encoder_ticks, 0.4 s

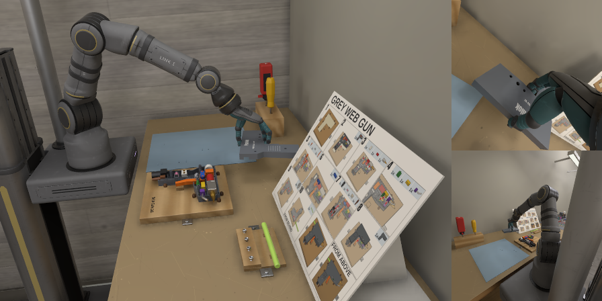R joints 48 22 35 103 -18 22 6, 547 -134 89, 1 0 -100, 98 -18 1, 58, tips 13 6 105, 17 77 107, 3 76 105. Torso joints 526. Base. Camera 398 -1133 535, 7 90 -42, 99 -10 -6
2593,2304,2442,3215,1838,2298,2114,58,13,6,105,17,77,107,3,76,105,526,0,0,2048

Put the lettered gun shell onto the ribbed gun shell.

2421,2090,2302,3421,1578,2377,2765,43,14,30,101,17,66,108,4,63,103,526,0,0,2048
